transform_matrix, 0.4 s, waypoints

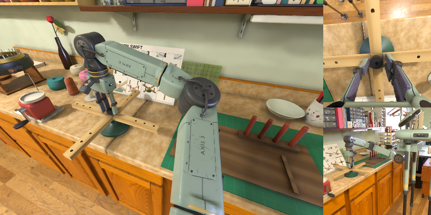R 569 403 102, 0 0 -100, 7 100 0, 42. Base. Camera 236 33 447, 74 30 -61, 38 -93 0
matrix: -0.997 0.071 -0.001 0.569 0.071 0.997 -0.001 0.403 0.001 -0.001 -1.000 0.102; gripper: 0.042
base: 0.000 0.000 0.000

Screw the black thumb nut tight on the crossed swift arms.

matrix: -0.654 -0.756 -0.001 0.569 -0.756 0.654 0.000 0.403 0.001 0.000 -1.000 0.102
